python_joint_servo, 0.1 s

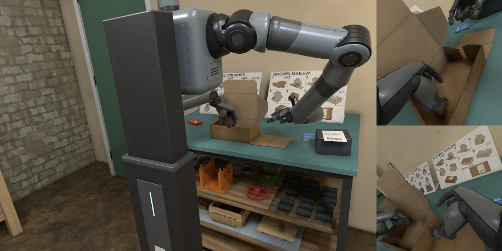R joints 26 78 -78 107 59 25 74, 491 -206 114, 5 91 -41, 100 -6 -1, 36, tips 17 10 123, 27 82 125, 6 44 75, -13 40 66. L joints 5 15 -39 106 9 -65 10, 487 23 64, -2 1 -100, -82 57 2, 25, tips 17 -18 124, 26 -75 125, 6 -44 75, -13 -40 67. Torso joints 760. Base. Camera -665 -506 482, 79 53 -30, 53 -84 -10
right.servo_j([0.452, 1.356, -1.357, 1.861, 1.030, 0.440, 1.295])
right.gripper.move(0.036)
right.move_thumb(0.017, 0.010, 0.123)
right.move_index(0.027, 0.082, 0.125)
right.move_middle(0.006, 0.044, 0.075)
right.move_ring(-0.013, 0.040, 0.066)
left.servo_j([0.089, 0.257, -0.682, 1.854, 0.160, -1.132, 0.169])
left.gripper.move(0.025)
left.move_thumb(0.017, -0.018, 0.124)
left.move_index(0.026, -0.075, 0.125)
left.move_middle(0.006, -0.044, 0.075)
left.move_ring(-0.013, -0.040, 0.067)
torso.move(0.760)
base.move(0.000, 0.000, 0.000)

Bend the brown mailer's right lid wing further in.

right.servo_j([0.632, 1.352, -1.440, 1.767, 0.919, 0.378, 1.498])
right.gripper.move(0.037)
right.move_thumb(0.016, 0.009, 0.124)
right.move_index(0.027, 0.083, 0.125)
right.move_ring(-0.013, 0.040, 0.067)
left.servo_j([0.071, 0.234, -0.693, 1.777, 0.103, -1.060, 0.203])
base.move(0.000, 0.000, 0.001)
